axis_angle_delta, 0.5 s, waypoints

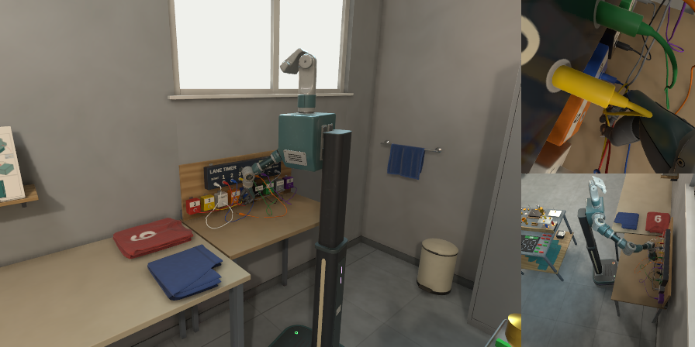R 623 -225 866, 46 37 -80, -20 -84 -50, 1, tips 16 39 123, 24 54 126, 5 56 124, -10 40 60, -21 40 55. Base. Camera -601 1145 1556, 59 -76 -26, -79 -61 0

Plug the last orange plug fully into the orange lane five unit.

position: -0.6 -0.5 1.2; rotation: -0.83 0.34 -0.44 0.1; gripper: 3.3; thumb: -0.1 -1.3 0.1; index: -0.1 1.8 -0.2; middle: 0.1 1.9 0.1; ring: 0.0 0.0 0.6; little: 0.0 0.0 0.4
base: 0.0 0.0 0.0
